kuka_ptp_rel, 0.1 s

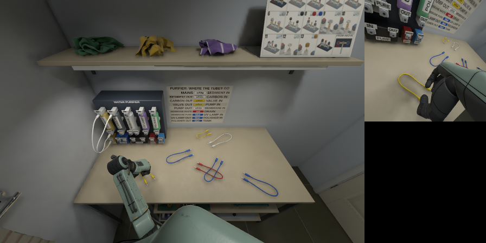R joints 28 10 106 -26 -108 74, 468 -282 91, 13 17 -98, -34 -92 -20, 11, tips 22 35 129, 24 78 130, 8 52 89, -13 48 80. Torso joints 700. Base. Head -63 43. Camera 67 -74 885, 33 -66 -68, -89 -45 0

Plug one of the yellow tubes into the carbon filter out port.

PTP_REL {A1 0.24, A2 -0.17, A3 -2.69, A4 -3.72, A5 -0.18, A6 -2.52}
GRIP(11.4)
